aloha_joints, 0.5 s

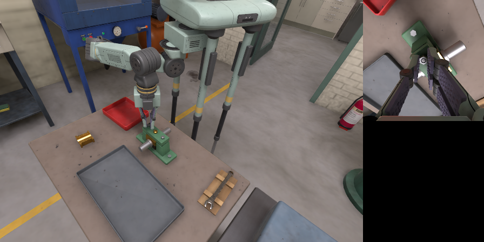R joints 9 106 -68 111 -67 103 -142, 497 319 113, 0 0 -100, -94 35 0, 12. Torso joints 612. Base. Camera 688 808 620, -42 -60 -69, -86 50 8
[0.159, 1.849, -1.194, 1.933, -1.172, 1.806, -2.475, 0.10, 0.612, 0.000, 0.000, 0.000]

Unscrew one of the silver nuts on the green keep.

[0.149, 1.827, -1.182, 1.929, -1.181, 1.827, -2.604, 0.23, 0.612, 0.000, 0.000, 0.000]
